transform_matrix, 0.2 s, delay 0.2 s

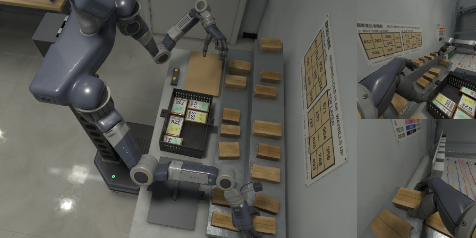R 717 -448 207, 65 3 -76, 5 -100 0, 55, tips 15 10 125, 23 81 125, 6 81 125, -10 40 60, -21 39 54. L 456 241 312, 0 -71 -71, -80 42 -42, 83, tips 15 2 124, 24 -95 126, 6 -96 126, -10 -40 66, -21 -39 60. Base. Camera 448 -649 1312, -8 47 -88, 98 18 0
right matrix: 0.762 0.052 0.646 0.717 0.042 -0.999 0.031 -0.448 0.646 0.004 -0.763 0.207; gripper: 0.055; thumb: 0.015 0.010 0.125; index: 0.023 0.081 0.125; middle: 0.006 0.081 0.125; ring: -0.010 0.040 0.060; little: -0.021 0.039 0.054
left matrix: -0.594 -0.804 -0.001 0.456 -0.569 0.421 -0.706 0.241 0.568 -0.419 -0.708 0.312; gripper: 0.083; thumb: 0.015 0.002 0.124; index: 0.024 -0.095 0.126; middle: 0.006 -0.096 0.126; ring: -0.010 -0.040 0.066; little: -0.021 -0.039 0.060
base: 0.000 0.000 0.000

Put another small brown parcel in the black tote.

right matrix: 0.759 0.061 0.649 0.712 0.046 -0.998 0.041 -0.446 0.650 -0.001 -0.760 0.231; gripper: 0.041; thumb: 0.016 0.025 0.124; index: 0.023 0.073 0.125; middle: 0.006 0.073 0.124; ring: -0.010 0.041 0.057; little: -0.021 0.040 0.052
left matrix: -0.587 -0.809 -0.020 0.461 -0.544 0.413 -0.730 0.233 0.599 -0.417 -0.683 0.313; gripper: 0.089; thumb: 0.015 0.005 0.124; index: 0.024 -0.099 0.125; middle: 0.006 -0.099 0.125; little: -0.021 -0.039 0.059
